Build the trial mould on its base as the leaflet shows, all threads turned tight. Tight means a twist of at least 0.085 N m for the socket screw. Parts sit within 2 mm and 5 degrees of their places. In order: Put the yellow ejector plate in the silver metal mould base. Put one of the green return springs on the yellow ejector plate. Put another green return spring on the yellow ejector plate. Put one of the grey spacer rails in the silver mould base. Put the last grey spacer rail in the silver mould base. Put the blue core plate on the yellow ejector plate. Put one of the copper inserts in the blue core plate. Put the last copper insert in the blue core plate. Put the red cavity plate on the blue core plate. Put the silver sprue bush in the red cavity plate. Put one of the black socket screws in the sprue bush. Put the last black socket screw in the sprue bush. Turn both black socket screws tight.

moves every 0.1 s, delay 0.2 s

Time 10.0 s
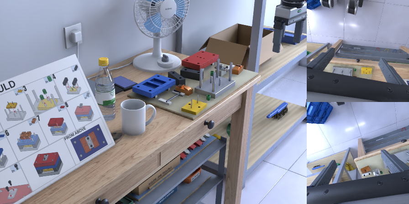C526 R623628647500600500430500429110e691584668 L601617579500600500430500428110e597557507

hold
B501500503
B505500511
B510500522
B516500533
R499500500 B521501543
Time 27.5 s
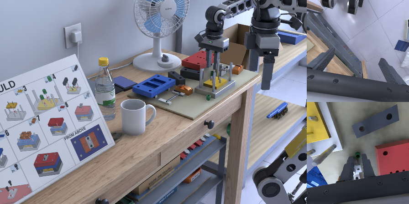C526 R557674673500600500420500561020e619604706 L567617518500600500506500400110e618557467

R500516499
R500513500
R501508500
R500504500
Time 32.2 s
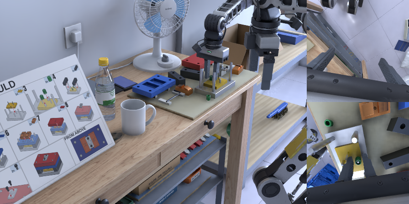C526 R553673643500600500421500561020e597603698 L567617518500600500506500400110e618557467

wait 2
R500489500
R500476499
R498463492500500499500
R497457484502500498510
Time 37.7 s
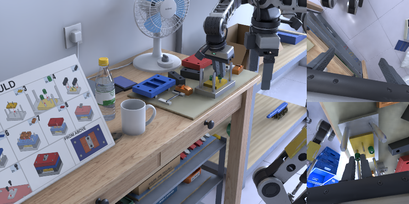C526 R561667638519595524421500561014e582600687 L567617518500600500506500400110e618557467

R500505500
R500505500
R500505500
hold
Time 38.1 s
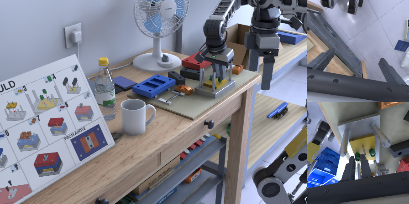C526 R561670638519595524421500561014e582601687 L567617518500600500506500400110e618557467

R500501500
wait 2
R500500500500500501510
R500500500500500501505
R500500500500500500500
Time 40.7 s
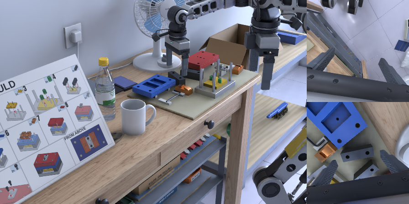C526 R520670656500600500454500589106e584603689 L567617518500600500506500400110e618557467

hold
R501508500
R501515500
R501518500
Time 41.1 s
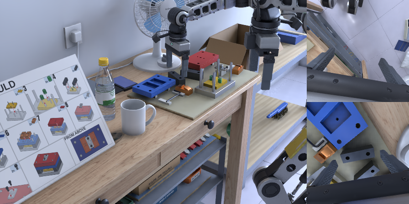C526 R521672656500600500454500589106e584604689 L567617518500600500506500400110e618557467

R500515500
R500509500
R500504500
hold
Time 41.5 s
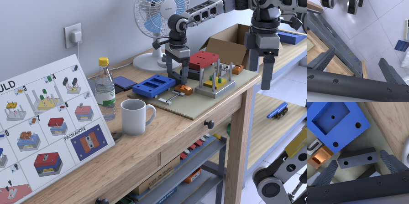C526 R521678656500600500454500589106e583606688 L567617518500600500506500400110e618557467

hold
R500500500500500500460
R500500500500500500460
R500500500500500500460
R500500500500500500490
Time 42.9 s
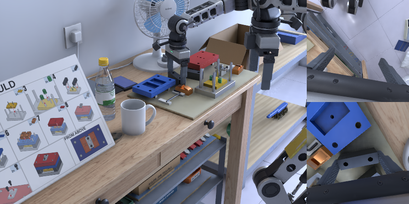C526 R521678656500600500454500589090e583605688 L567617518500600500506500400110e618557467

R506452494500498500500
R513452486500494500500
R521458478500490500500
R528467471500487500500
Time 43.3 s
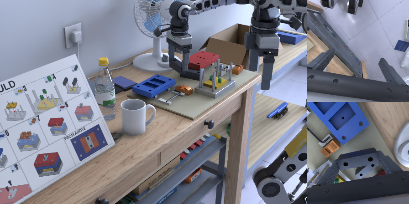C526 R524660653500600500450500586090e585599690 L567617518500600500506500400110e618557467

R532473466500485500500
R533477465500484500500
R533480465500484499500
R530493468499486499500e497495497
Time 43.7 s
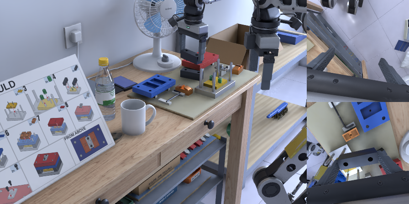C526 R537648639499600501432499574090e587595691 L567617518500600500506500400110e618557467

R525507474499489500500e497498497
R515516485500493500500e497502498
R505516494
R501510499
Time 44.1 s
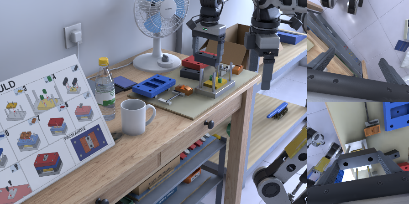C526 R547649629499600500421499561090e586594690 L567617518500600500506500400110e618557467

hold
hold
hold
R500501500
R500504500
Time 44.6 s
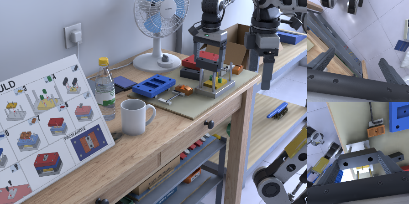C526 R548652629500600500421500561090e586595690 L567617518500600500506500400110e618557467

R500507500
R500508500
R500511500
R500515500
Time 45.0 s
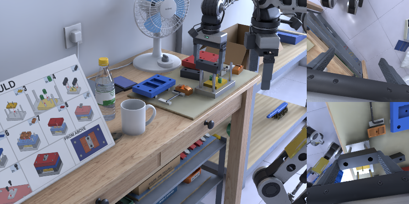C526 R548655629500600500421500561090e586597690 L567617518500600500506500400110e618557467

R500519500
R500522500
R500522500
R500521500
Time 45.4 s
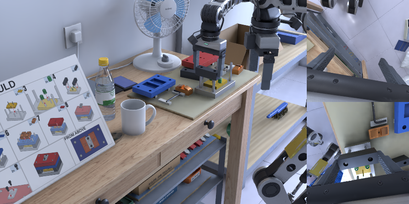C526 R548663629500600500421500561090e585600690 L567617518500600500506500400110e618557467

R500516500
R500511500
R500506500
R500503500
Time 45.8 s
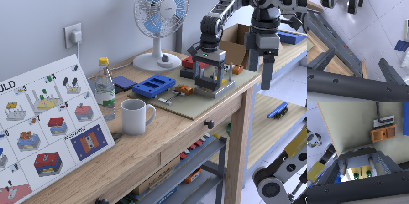C526 R548672629500600500421500561090e584603689 L567617518500600500506500400110e618557467

hold
hold
hold
R501500500500500500510
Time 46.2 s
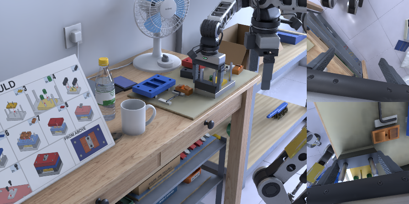C526 R548673629500600500421500561090e584604689 L567617518500600500506500400110e618557467

R501500500500500500508
hold
R500501500
hold
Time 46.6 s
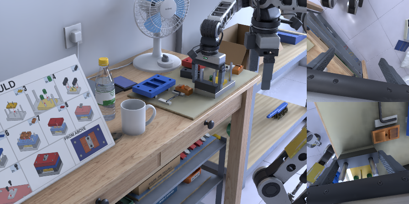C526 R548673629500600500421500561098e584604689 L567617518500600500506500400110e618557467

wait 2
R500490500500500500508
R500478500e502488501
R500464502
R499457506500499499500
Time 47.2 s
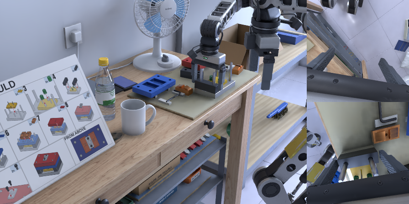C526 R548671629500600500421500561106e585602689 L567617518500600500506500400110e618557467

R494465520500497499500
R489479535500495500500
R487496545500494500500
R487509548500494500500
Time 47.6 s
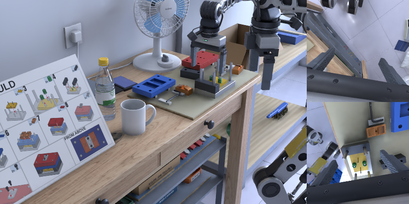C526 R546655635500600500419500559106e590597693 L567617518500600500506500400110e618557467

R487516548500494500500
R487517547500494500500
R488521542501494500500
R490525533501495501500
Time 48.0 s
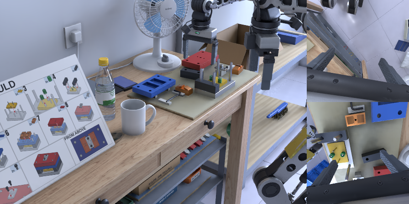C526 R540659655500600499414501551106e598601699 L567617518500600500506500400110e618557467

R494524519
R498519506
R500511500500500500500e498499499 Le500500500
hold
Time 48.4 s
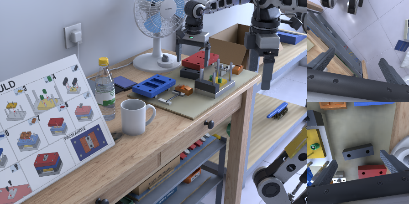C526 R536669667500600500411500546106e600603700 L567617518500600500506500400110e618557467

hold
hold
R500507500
R500515500
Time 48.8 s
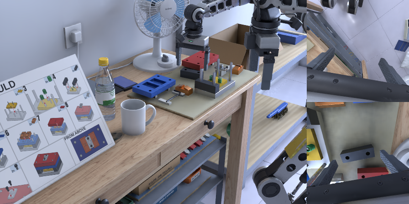C526 R536671667500600500411500546106e599603699 L567617518500600500506500400110e618557467

R501518500
R501515499
R500509499
R500505500
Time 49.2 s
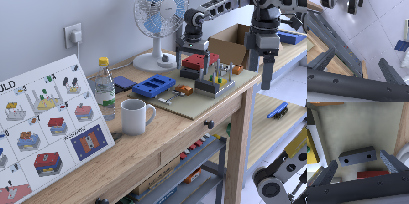C526 R536677667500600500411500546106e599604699 L567617518500600500506500400110e618557467

hold
hold
R500499500500500500460
R500499500500500500460
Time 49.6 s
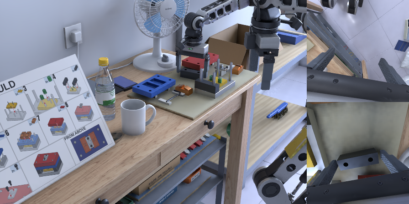C526 R536679667500600500411500546106e598605699 L567617518500600500506500400110e618557467

R500500500500500500460
R500500500500500500490
R500500500500500500490
R500500500500500500490
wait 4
R500490500
R500479500
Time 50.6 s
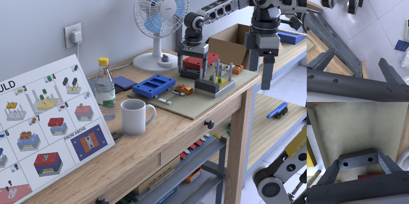C526 R536679667500600500411500546090e598605699 L567617518500600500506500400110e618557467

R499464499
R502454498
R509451495500502500500
R518454491500503500500
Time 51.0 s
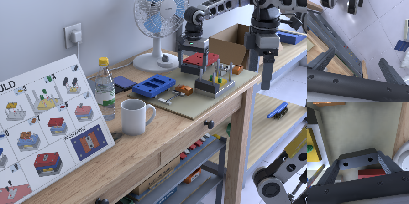C526 R537668667500600500411500546090e600602700 L567617518500600500506500400110e618557467

R528464487500505500500
R537473482500506500500
R541480480500507500500
R542484480500507500500
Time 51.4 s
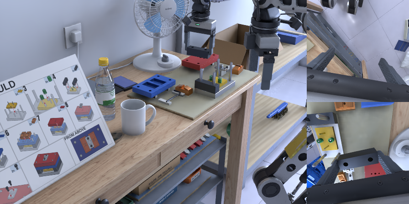C526 R546651662500600500414500551090e607600703 L567617518500600500506500400110e618557467

R538495481500507500500
R532506484500506499500
R519513491
R506515496
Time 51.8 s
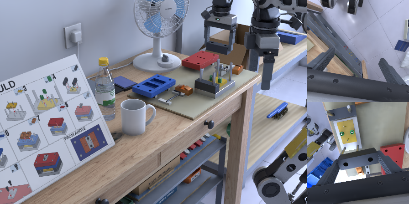C526 R563647654499600500420499559090e615600705 L567617518500600500506500400110e618557467

R501510499
hold
hold
hold
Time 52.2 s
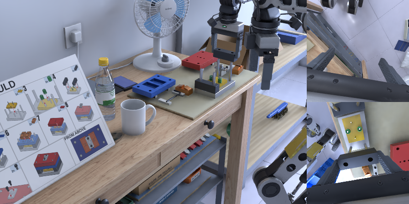C526 R566652653500600500421500561090e615601705 L567617518500600500506500400110e618557467

R500501500
R499504500500501500500
R500506500
R500507499
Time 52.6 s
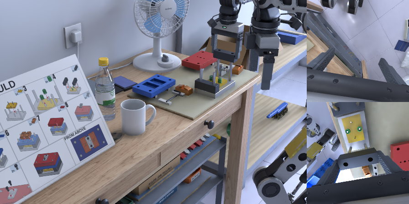C526 R566654653500600500421500561090e615602705 L567617518500600500506500400110e618557467

R500511500
R500516500
R500519500
R500521500
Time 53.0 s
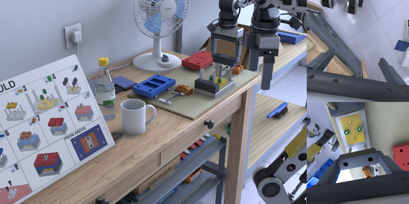C526 R566659653500600500421500561090e615602705 L567617518500600500506500400110e618557467

R500522500
R500521500
R500516500
R500511499
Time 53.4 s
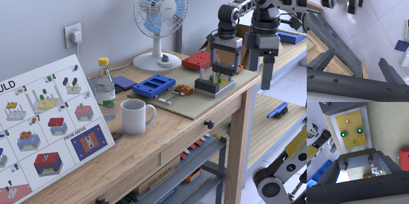C526 R566669653500600500421500561090e615604705 L567617518500600500506500400110e618557467

R500506499e498497500 Le500500500
R500503500
R500500500
hold
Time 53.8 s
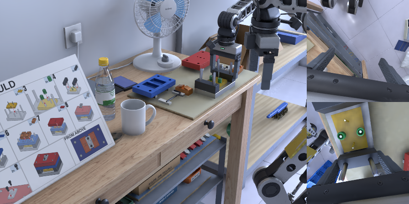C526 R566673653500600500421500561090e614604705 L567617518500600500506500400110e618557467

hold
R500500500500500500510
R500500500500500500508
hold
hold
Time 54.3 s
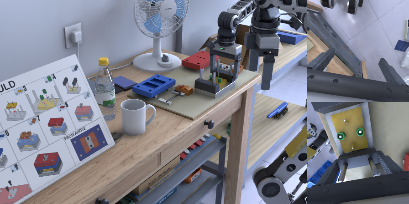C526 R566674653500600500421500561100e614604705 L567617518500600500506500400110e618557467

hold
hold
R500490500500500500508
R500478500
R499465499
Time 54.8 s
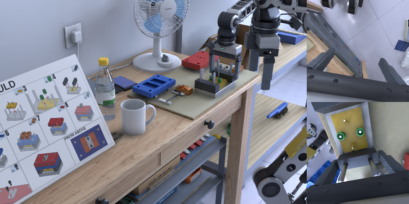C526 R566672653500600500421500561106e614604705 L567617518500600500506500400110e618557467

R495458498
R482461496
R467470492
R457485489
